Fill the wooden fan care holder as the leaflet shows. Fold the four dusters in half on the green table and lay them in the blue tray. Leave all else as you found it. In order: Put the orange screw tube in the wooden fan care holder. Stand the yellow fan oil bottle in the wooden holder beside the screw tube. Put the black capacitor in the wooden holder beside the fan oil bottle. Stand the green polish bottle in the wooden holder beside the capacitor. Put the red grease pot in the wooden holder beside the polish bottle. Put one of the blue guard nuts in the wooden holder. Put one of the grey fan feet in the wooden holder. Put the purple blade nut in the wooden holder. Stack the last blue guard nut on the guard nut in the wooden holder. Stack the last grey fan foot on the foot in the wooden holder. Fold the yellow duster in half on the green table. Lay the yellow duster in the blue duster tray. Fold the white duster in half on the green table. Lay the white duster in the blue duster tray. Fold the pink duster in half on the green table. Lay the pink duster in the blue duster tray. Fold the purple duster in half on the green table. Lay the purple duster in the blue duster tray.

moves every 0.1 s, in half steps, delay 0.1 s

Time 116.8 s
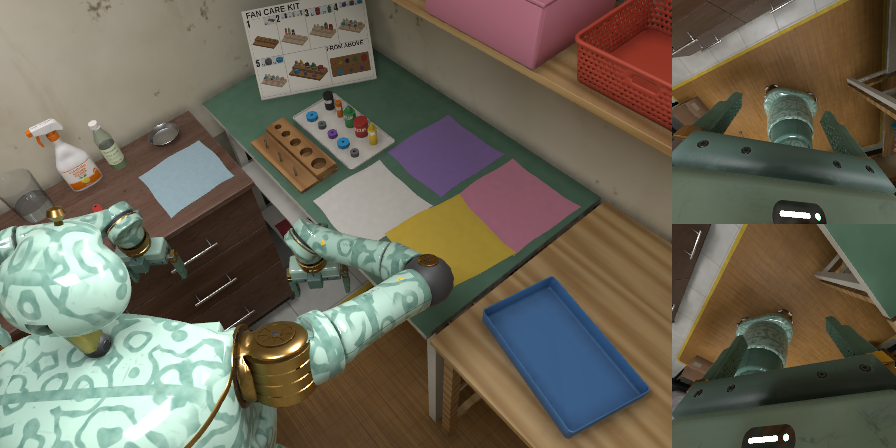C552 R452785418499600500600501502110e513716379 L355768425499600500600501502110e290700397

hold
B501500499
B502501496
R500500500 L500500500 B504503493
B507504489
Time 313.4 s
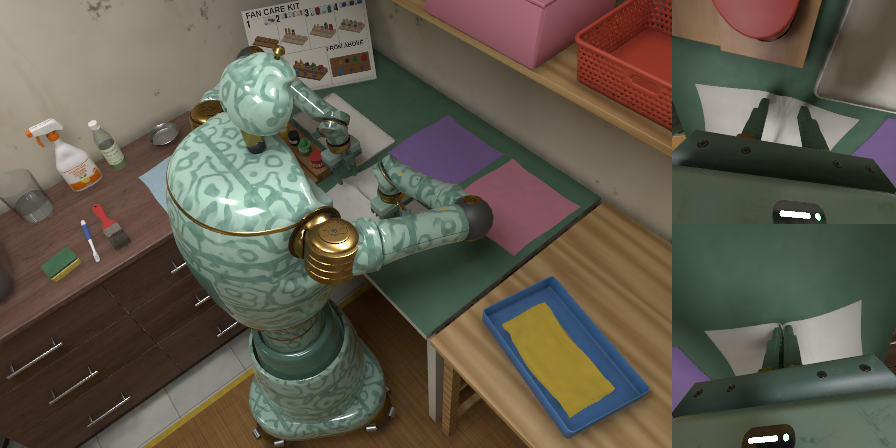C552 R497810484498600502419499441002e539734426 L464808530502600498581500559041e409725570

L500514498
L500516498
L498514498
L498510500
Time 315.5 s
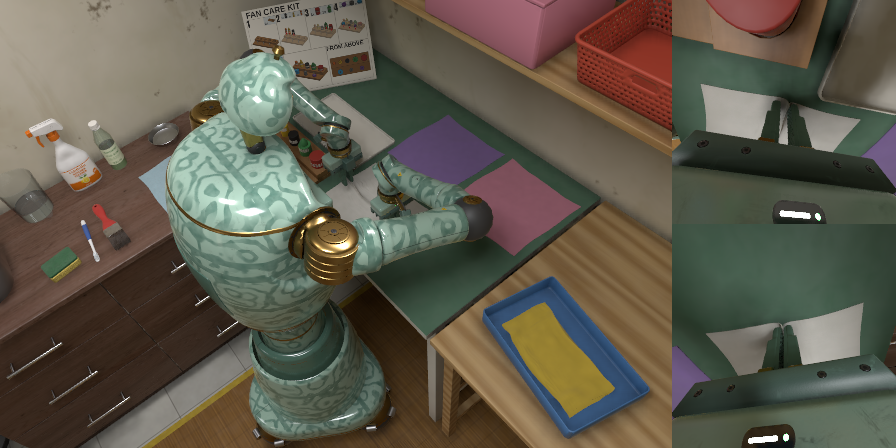C552 R496810484498600502419499441002e539734426 L464812529502600498581500559012e410727569

L500506498500500500495
hold
hold
hold
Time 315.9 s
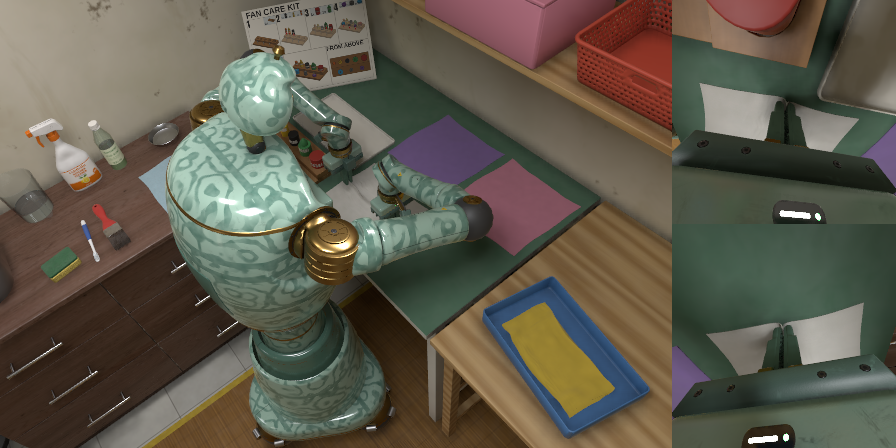C552 R496810484498600502419499441002e539734426 L464812529501600498581500559003e411727569

hold
hold
L499506496
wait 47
R500488500 L499494496
R500476500 L498482498
R501464496502500500500 L498464500498500498500
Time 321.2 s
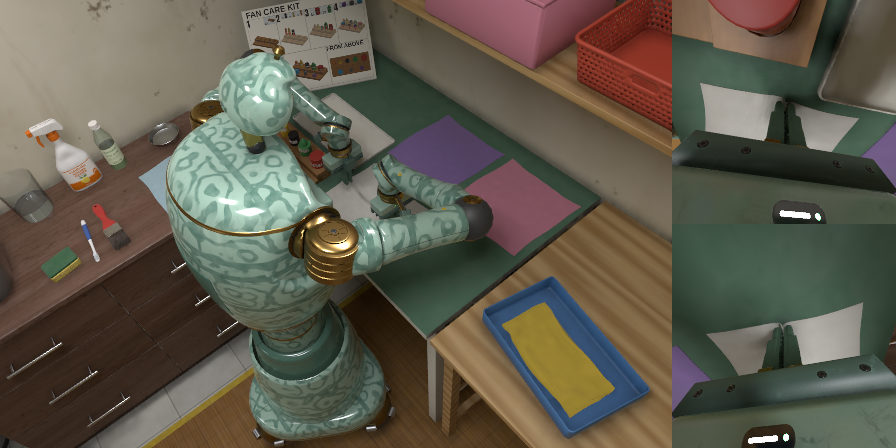C552 R496809484498600502419499441002e539734426 L464811529501600498581500559003e411727569

R499456494 L496452497
R497456491 L497450493498500498500
R496462489 L496454489
R496462487502500500500 L494456487498500500500
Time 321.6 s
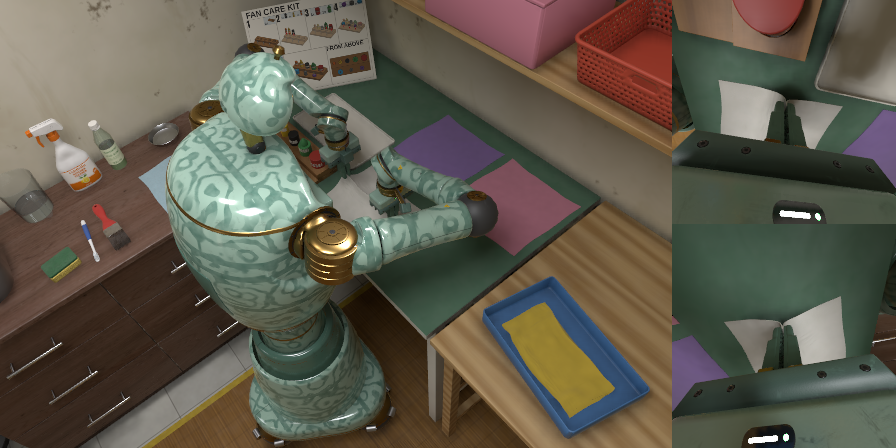C552 R496801483497600503419500441002e541729425 L464802528503600497581500559003e408723570

R494460485 L492456485498498500500
R492460485502498502500 L492458483
R492462485 L492460483498500500500
R492462483 L491458480498500500500
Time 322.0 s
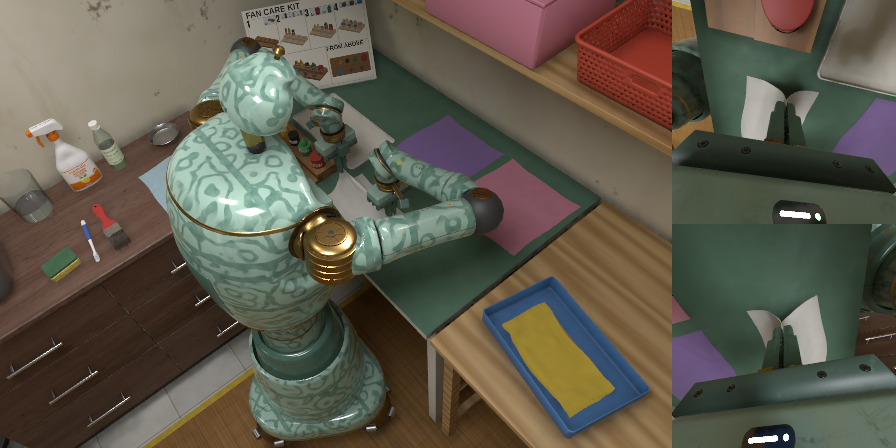C552 R495792480497600505420500441002e543724422 L462793525503600496580500560003e407719571

R489460478 L487456478498498498500
R489464478502498502500 L485462478
R489470482 L489468478498498500500
R492478485 L491476482498500500500
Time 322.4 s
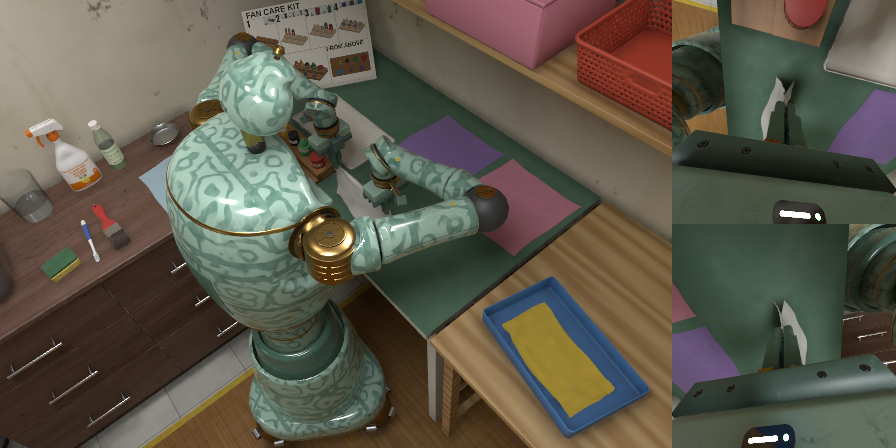C552 R493784476496600506420500440002e544719419 L460784521505600495580499560003e405715571

R494484489 L492484487
R497490495 L495490493
R498496498
hold
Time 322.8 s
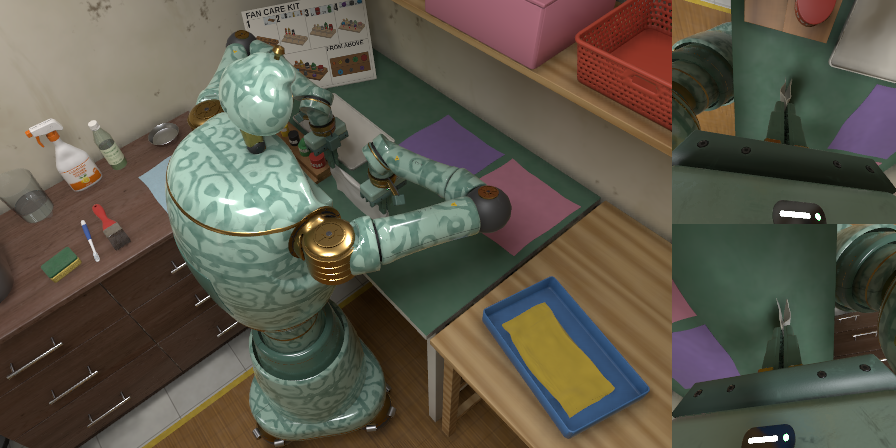C552 R492780474495600506420500440002e545717418 L458780518505600494580500560003e405714571

R500500500502500500500
hold
hold
L500500500
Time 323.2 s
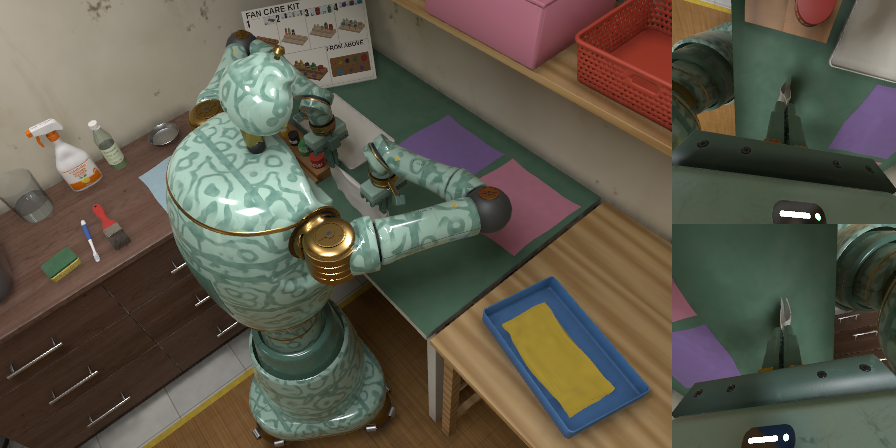C552 R492780474495600507420500440002e545717418 L458780518505600494580500560003e405714571

hold
R502504500 L504504501
R508510503 L510510503
R517518509 L517518509
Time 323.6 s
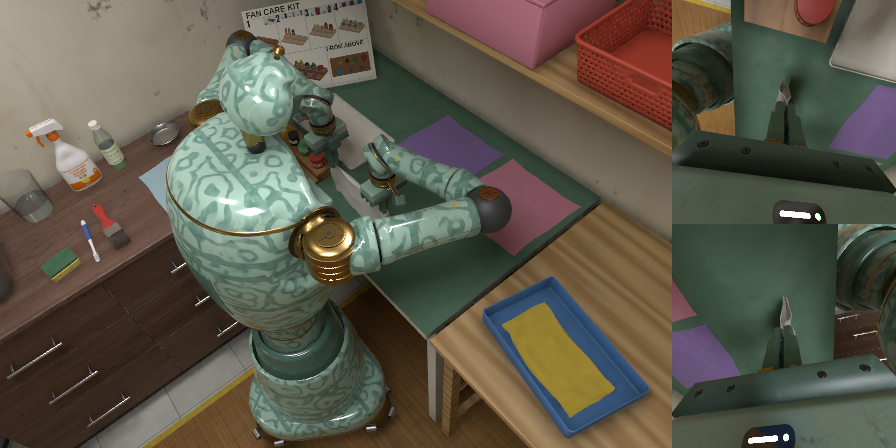C552 R492781474495600507420500440002e545718417 L459781518505600494580500560003e405714571

R524526514 L524526514
R528532514 L528530516
R528534516 L528532516
R528532516 L528532516
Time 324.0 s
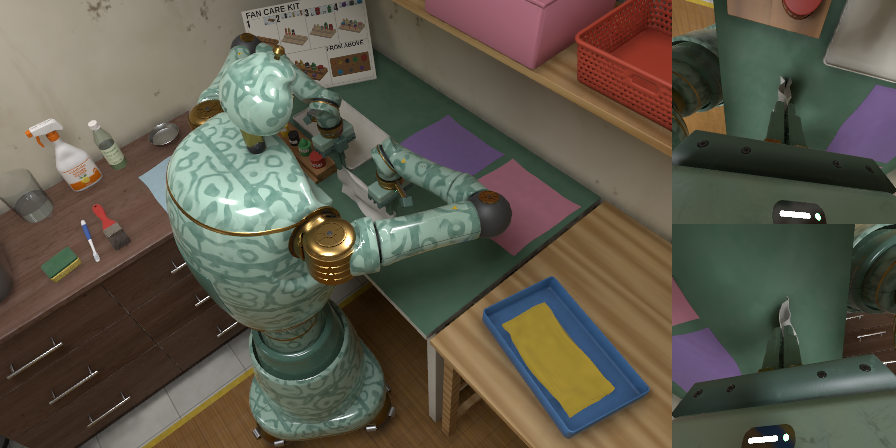C552 R497786476495600506420500440002e545720416 L463786521505600494580500560003e408716571

R528532518 L526534518
R528532518 L525534520
R525532520 L525532520
R525532520 L525532520
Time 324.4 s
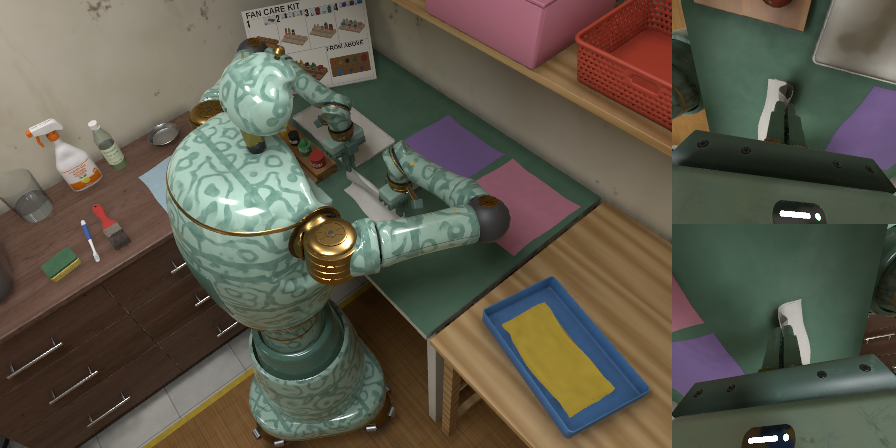C552 R503794480495600506420500440002e544724417 L469794525504600494580500560003e412720570

R525534520 L526532518
R526532518 L525532520
R526532518 L525532520
R524532518 L524532518
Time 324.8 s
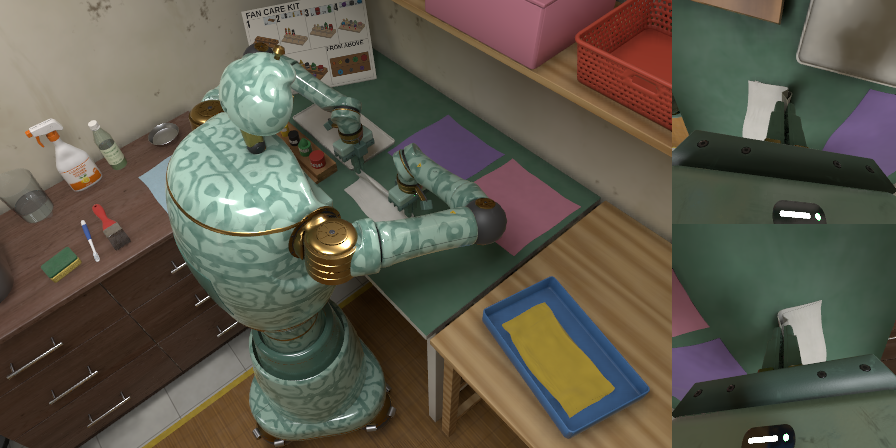C552 R509801485495600506420500440002e543727418 L475801529504600494580500560003e415724569

R522530517 L522530515
R518526513 L518526513
R513520510 L513520510
R507512505 L507512505
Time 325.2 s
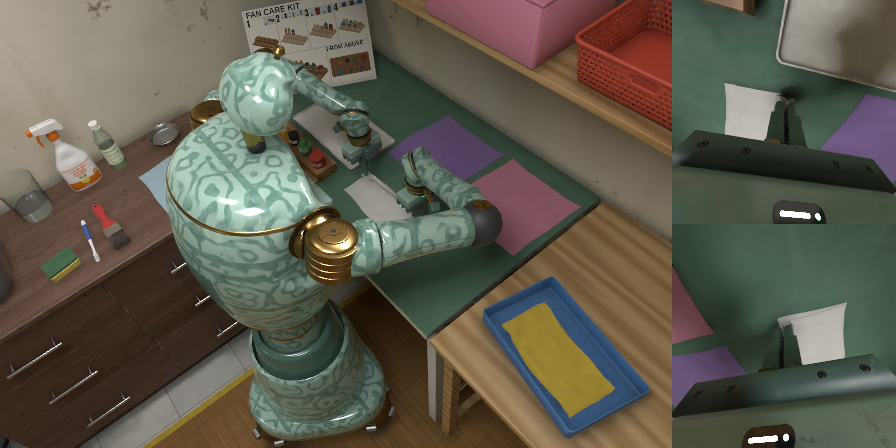C552 R514808488495600506420500440002e542731420 L480808533504600494580500560003e418727567

hold
hold
R504504503500500500512 L503506505500498500512
R507504505498500500528 L507506507500498500527
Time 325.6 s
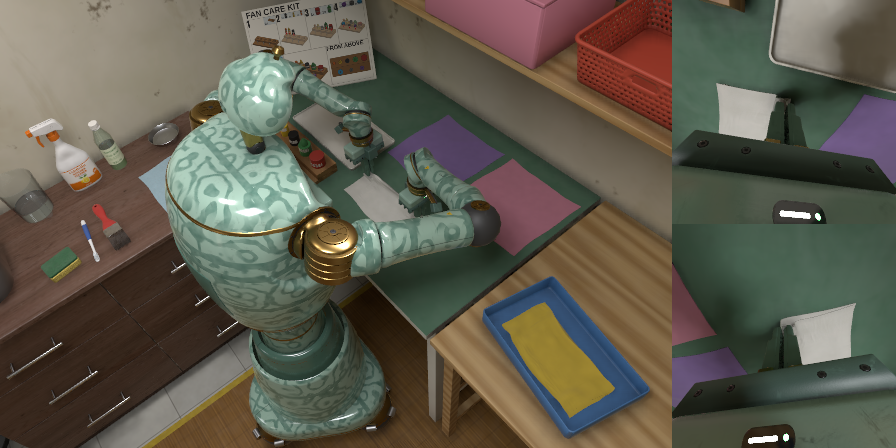C552 R515809489495600507420500440002e541732420 L481809533505600494580500560003e419728567

R507502507 L509504507
R507500505500500500538 L507496505500500498510
R506492503502500502500 L506488503498500498500
R502482500504500503500 L502482502496500497500e495486503
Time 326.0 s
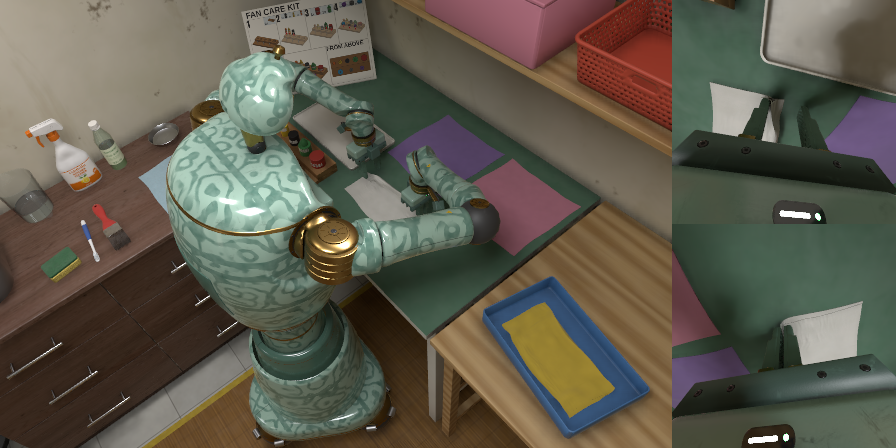C552 R517810491495600506420500440002e541732422 L483810535505600493579500561040e420728567

R500476500504500503500 L500476502
R500474500504500503500 L498474500498500498500
R500474500 L500474498498500498500
R498476500502500500500 L500476498498500498500
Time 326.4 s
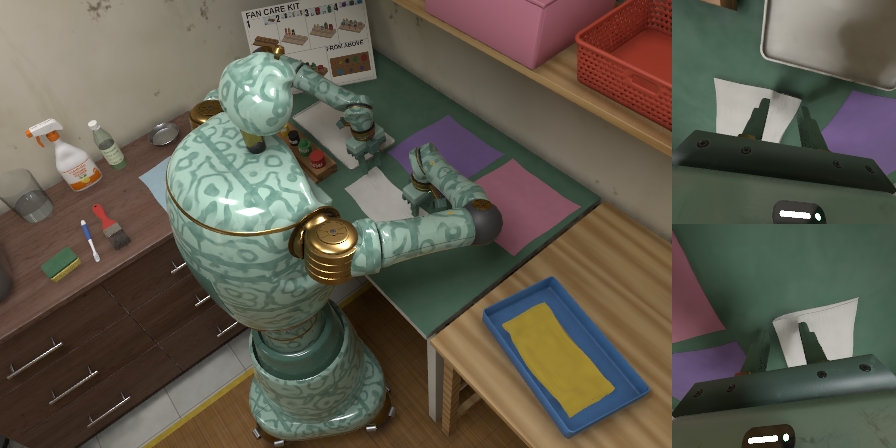C552 R517805491493599509420500440040e542729419 L483804535507599491579500561040e418725568

R498484500 L500484500
hold
hold
hold
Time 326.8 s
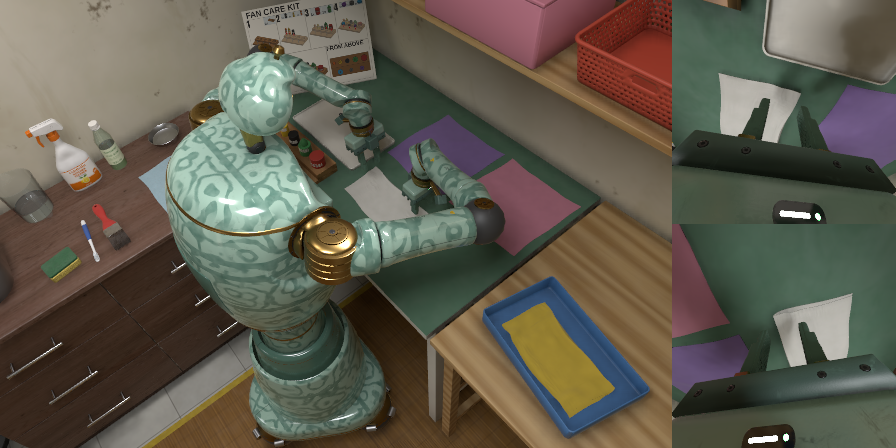C552 R517802491493599509420500440040e543728419 L483802535507599491579500561040e417724568

R500508500 L500508500500502500500
R500516500 L502516500
R502524500500502500500 L506526503500504500500
R502530502 L508530503500506500500
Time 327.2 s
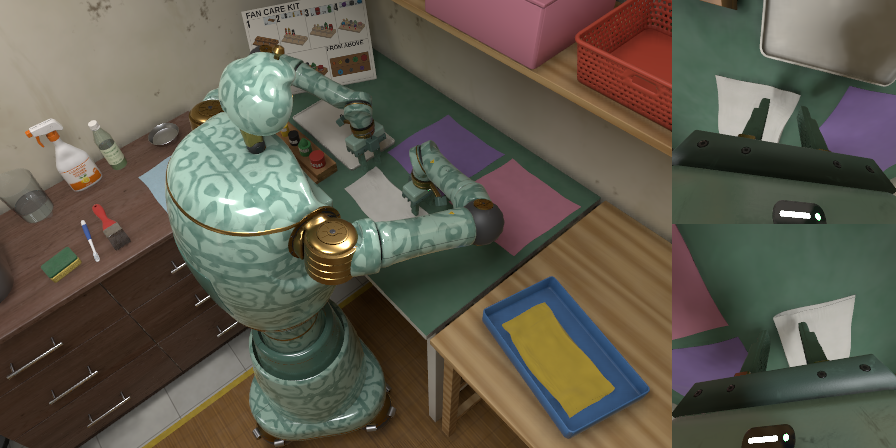C552 R517804491493599509420500440040e543729419 L484804536507599491580500560040e418725568

R502532502 L508530503
R500528500500502500500 L508526503500504500500
R500520500 L504522503
R500514500502500500491 L502514500500502500492
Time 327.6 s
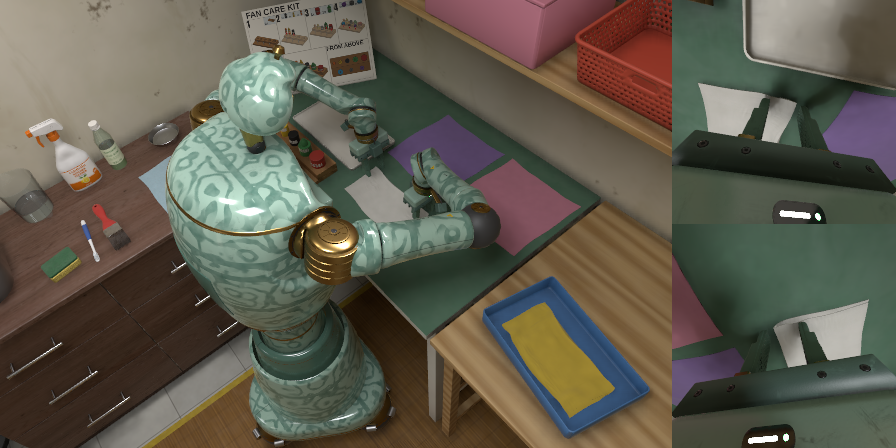C552 R517811491493599509419500441040e541733420 L485811536506599490582500557040e420728567

R498508500 L498506498
R496504497500500500493 L496506497500500498490
R495504495 L496506497
R495504495500500500490 L496506497500500500490
